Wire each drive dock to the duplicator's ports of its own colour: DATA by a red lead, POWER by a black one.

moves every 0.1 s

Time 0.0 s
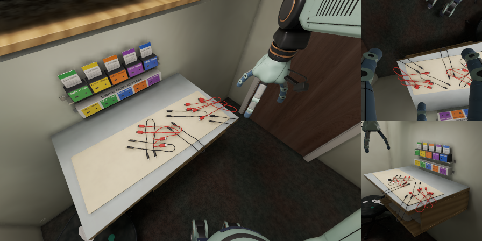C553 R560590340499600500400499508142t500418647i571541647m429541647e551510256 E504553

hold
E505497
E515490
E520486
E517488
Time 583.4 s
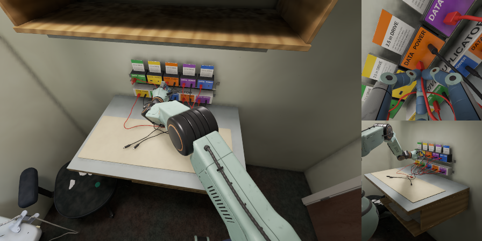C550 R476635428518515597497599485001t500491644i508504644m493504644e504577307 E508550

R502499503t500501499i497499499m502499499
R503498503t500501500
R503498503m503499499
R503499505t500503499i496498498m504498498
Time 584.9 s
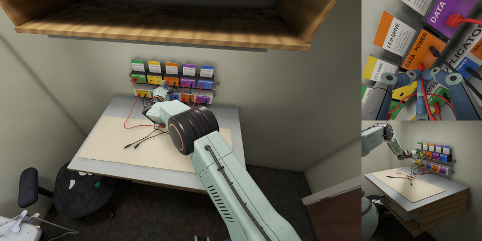C550 R476634429518515597498599485001t500492644i507505643m493505643e505577308 E508550

R502500503t500511494i484490490m516491490
R501500501t500512493i483490489m517490489
R501501501i482490488m518490488
R501501500
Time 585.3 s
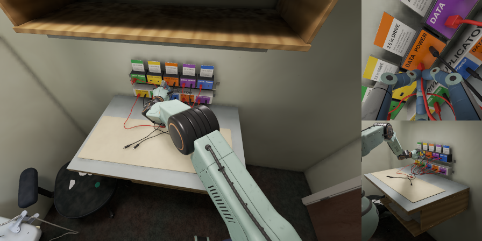C550 R476634428518515597497599485001t500492644i507504644m493504643e505576307 E508550

Rt500509495i487493492m513493492
Rt500505498i492496496m508496496
Rt500501500i497499500m503499500
Rm503499499
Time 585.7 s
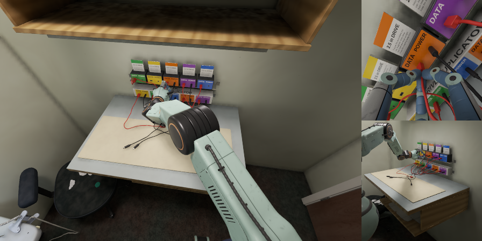C550 R476634428518515597497599485002t500491645i508504644m492504644e505575307 E508550

Ri497498499
Ri496498498m504498498
Rt500500499i498499499m502499499
R501500501t500495501i504503501m496503501
Rt500490501i509506502m491506502
Rt500490501i510506502m490506502
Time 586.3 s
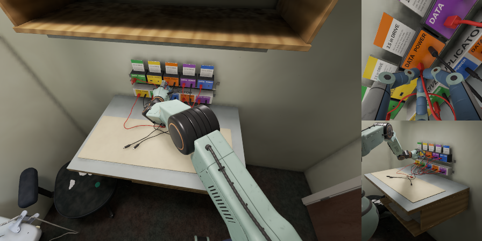C550 R477634428518515597497599485011t500485646i511507645m489506645e505575307 E508550

Rt500493501
hold
hold
hold
R500500499
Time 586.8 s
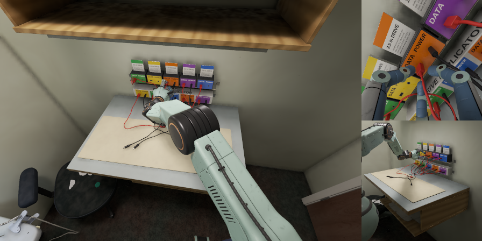C550 R477634428518515597497599485026t500479647i518511647m482511647e505575307 E508550

hold
R500500499
R500500498
R499500494
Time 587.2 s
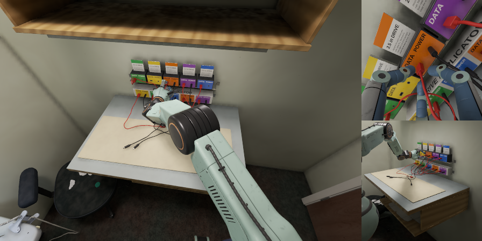C550 R477634427518515597497599485026t500479647i518511647m482511647e505575307 E508550

R498500490
R496500482
R495500475
R494499467495500501500
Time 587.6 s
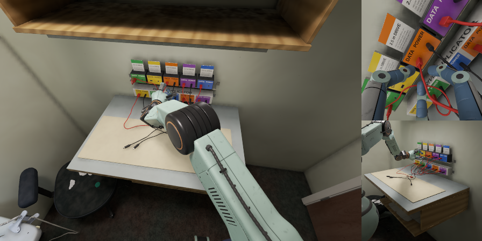C550 R475634420517515597497599485027t500479647i518511647m482511647e503570304 E508550

R493497461488500502500
R493497457483500503500
R494498460481501503500
R495499472486501502500
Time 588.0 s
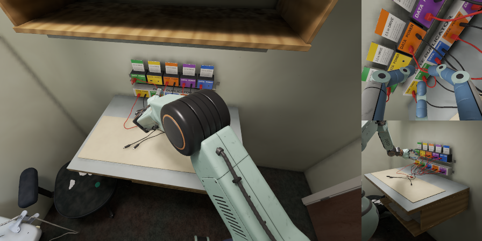C550 R472634402517536592494593465027t500479647i518511647m482511647e504553295 E508550

R497500489493500501500
hold
hold
R500499500
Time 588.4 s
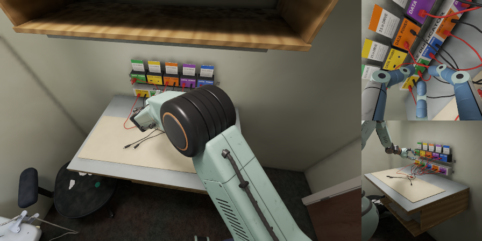C550 R472634399516541590493591459027t500478647i518511647m482511647e504551294 E508550

B500501500
B500504500
B500507500
B499510500
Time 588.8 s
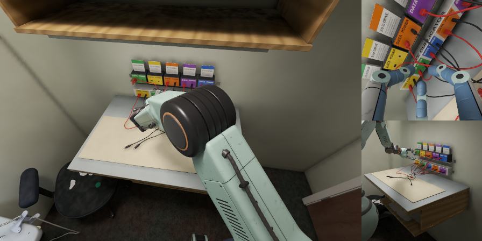C550 R471634399516541590493591459027t500478647i518511647m482511647e504551294 E508550

B499513500
B499516500
B499519500
B499523500
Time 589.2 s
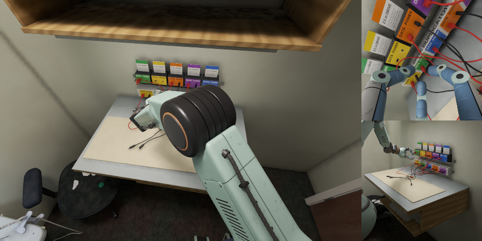C550 R471634399516541590493591459027t500478647i518511647m482511647e502551294 E508550

B499525500
B499527500
B499529500
B498532499
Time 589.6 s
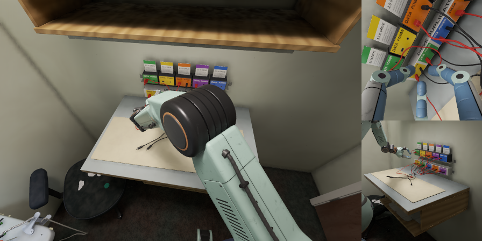C550 R471634399516541590493591459027t500478647i518511647m482511647e504551294 E508550

B498533499
B498535500
B498536500
B498537500
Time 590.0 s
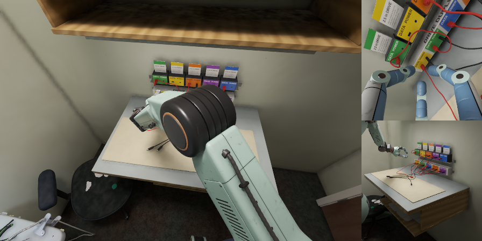C550 R471634399516541590493591459027t500478647i518511647m482511647e504551294 E508550

B498538500
B498539500
B498540500
B498540500
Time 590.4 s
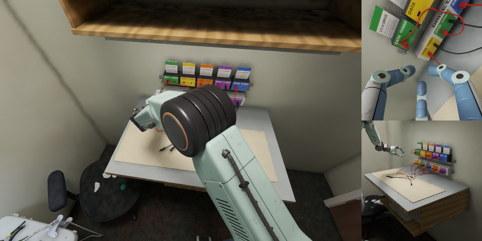C550 R471634399516541590493591459027t500478647i518511647m482511647e504551294 E508550

B498539499
B498538499
B498538500
R501500500 B499538500
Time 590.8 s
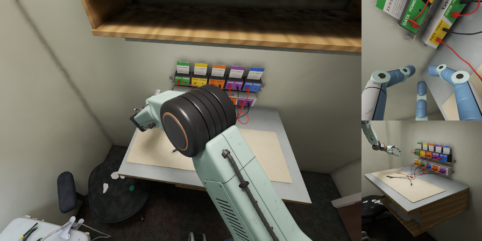C550 R471634399516541590493591459027t500478647i518511647m482511647e502551294 E508550

B499536500
B498535500
B498533500
B498531500
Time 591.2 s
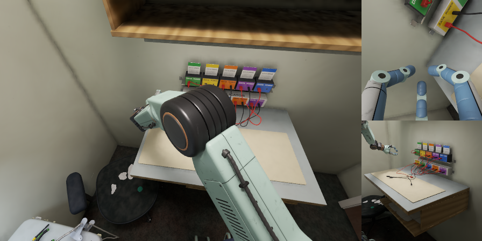C550 R472634399516541590493591459027t500478647i518511647m482511647e504551294 E508550

B499528500
B499526500
B499523499
B499521499
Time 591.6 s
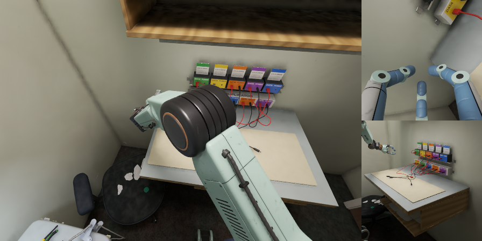C550 R472634399516541590493591459027t500478647i518511647m482511647e504551293 E508550

B499519500
B499516500
B499512500
B499509500
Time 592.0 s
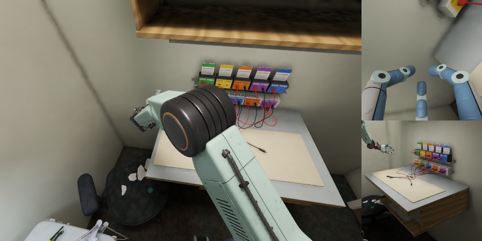C550 R472634399516541590493591459027t500478647i518511647m482511647e505551294 E508550

B500506500
hold
hold
hold
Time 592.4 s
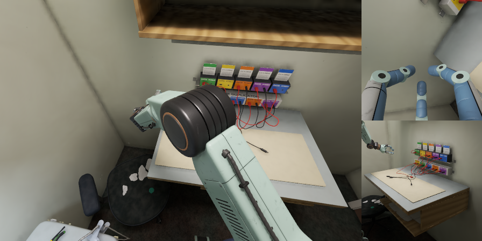C550 R472634399516541590493591459027t500478647i518511647m482511647e504551293 E508550

hold
hold
hold
hold
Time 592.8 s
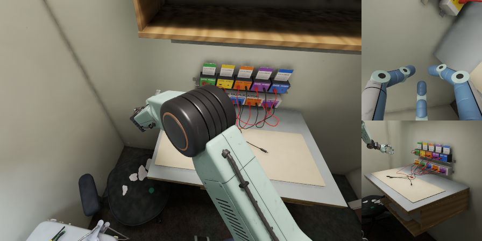C550 R472634399516541590493591459027t500478647i518511647m482511647e504551294 E508550

R514500492499502500500t500502500i498499500m502499500
R528501483498505501500t500505498i495497498m505497498
R538501476496509502500t500501500i499499500m501500500
R542501474494513503500t500500501m500500501
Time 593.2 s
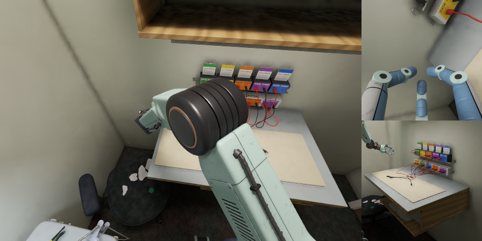C550 R482634393522544587488590457020t500482646i515509646m484509646e508545291 E508550

R544501473494516503500t500499501m499501501
R545501472494517502500
R546501472494517502500
R547501472494518502500
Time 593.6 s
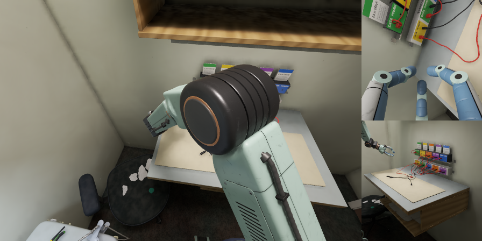C550 R502635380539552576474585454022t500481647i516509646m483510647e514537288 E508550

R545502473495519502500
R545503474495519502500
R545504477495519502500
R544506480496520502500
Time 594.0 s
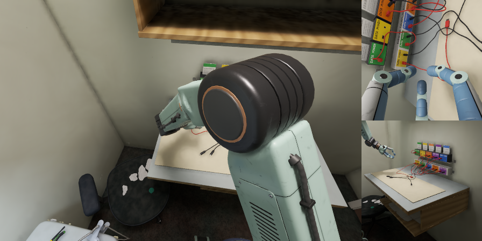C550 R522636369555559559460581458022t500481647i516510646m483510647e519533286 E508550

R541508485496520502500
R540511488496519502500
R539513491497519502500
R538512493498519502500
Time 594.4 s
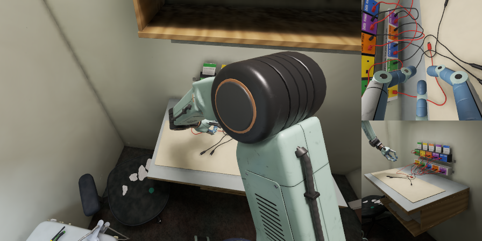C550 R539641362567563539446578467022t500481647i516510646m483510647e524534289 E508550

R537512495498519502500
R536513495499519502500
R535513495499519502500
R536513494499519502500
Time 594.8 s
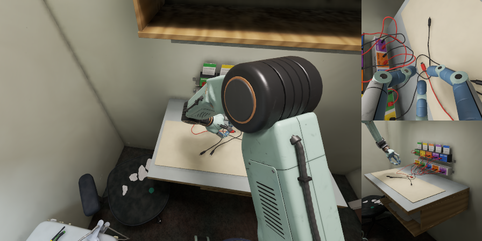C550 R555646359573566517436575483022t500481647i516510646m483510647e530539296 E508550

R535512495499518502500
R535512495500519503500
R534511495500519503500
R534512495500518502500
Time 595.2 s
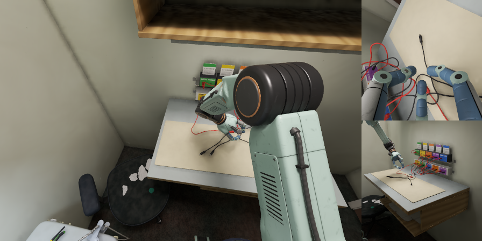C550 R570652356572569496431572501022t500481647i516510646m483510647e538544302 E508550

R533514496501518502500
R532515497501518503500
R532516499501518503500
R532519500502518503500
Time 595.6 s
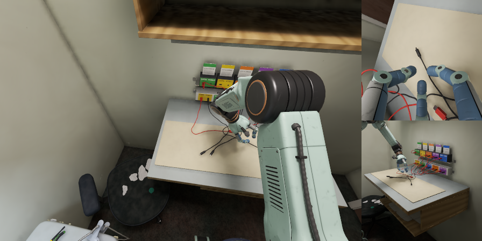C550 R584658354566572478431569521022t500481647i516510646m483510647e547551307 E508550

R531521501503518503500
R531521502503518504500
R528520502503516504500
R525518502502514503500
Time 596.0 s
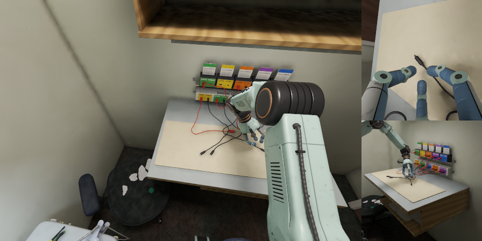C550 R597667354554577465436564542022t500481647i516510646m483510647e558561312 E508550

R514511501501508501500
R505504500
R500500500501500500500
hold
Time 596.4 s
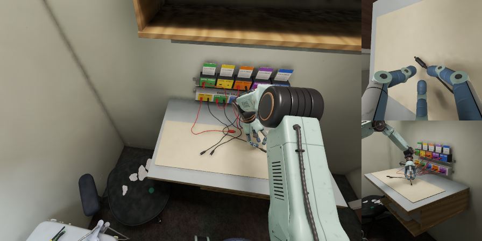C550 R601670355550578462439563547022t500481647i516510646m483510647e561565314 E508550

R500500500
R501500499499500499500
R505504496496500495500
R510508493493501491500
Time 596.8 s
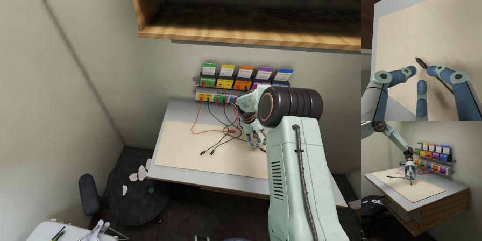C550 R602671354552575460440566546022t500481647i516510646m483510647e561566314 E508550

R511510492492501490500
R511509492493501491500
R508509494
R505510496499500498500
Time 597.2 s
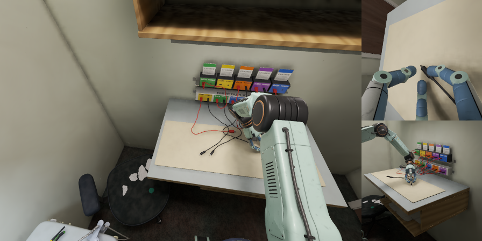C550 R606674350560565452449576540023t500481647i516510646m483510647e561575317 E508550

R503510498
R501509500
R500507500
R500505500
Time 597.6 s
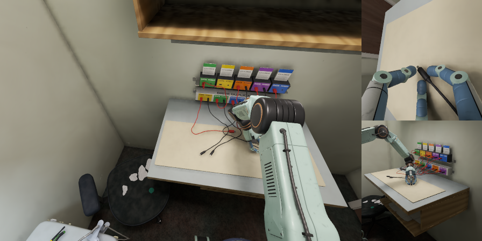C550 R607678350560564452450577540022t500481647i517509646m484509647e561578318 E508550

R500504500
hold
Ri500503501
Ri500504501m500504501
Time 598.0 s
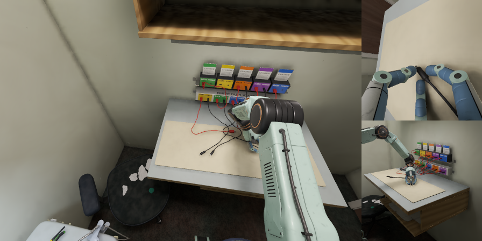C550 R607679350560564452450577540021t500481647i517507646m484507646e561578318 E508550

hold
Ri500505501m500505501
Ri500506501
Rm500506501
Ri494499501m506499501
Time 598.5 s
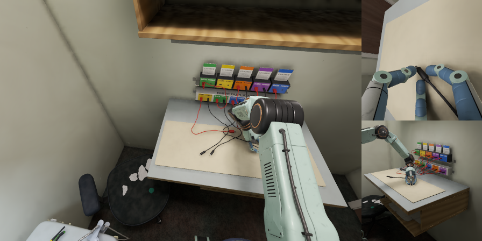C550 R607679350560564452450577540021t500481647i517507646m484507646e561578318 E508550

Ri481491490m519491490
Ri481492490
Ri486494492m515494491
Ri487499495m513499495
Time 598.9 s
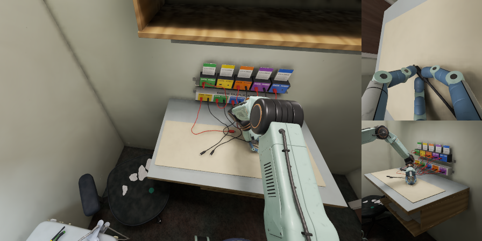C550 R607679350560564452450577540011t500481647i511501644m489501643e561578318 E508550

hold
Rm512500495
hold
hold
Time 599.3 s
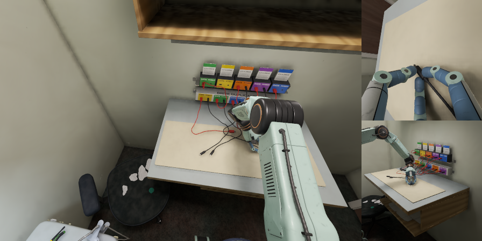C550 R607679350560564452450577540012t500481647i511503645m489501644e561578318 E508550

hold
R500498500
R500495500
R500492499
R500490499
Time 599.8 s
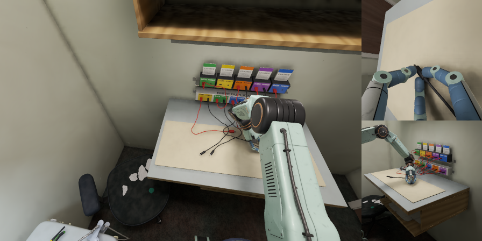C550 R607678350560564452450577540012t500481647i511503645m489501644e561576318 E508550

R500486500
R500483501
R500482500
R500484500
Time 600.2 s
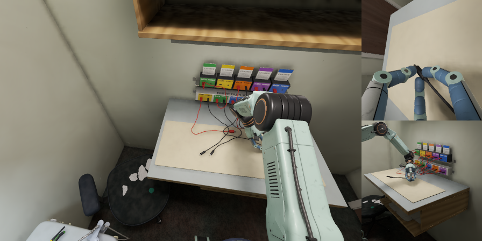C550 R607670350560564453450577540012t500481647i511503645m489501644e561571316 E508550

R500490500
hold
R500499500
hold
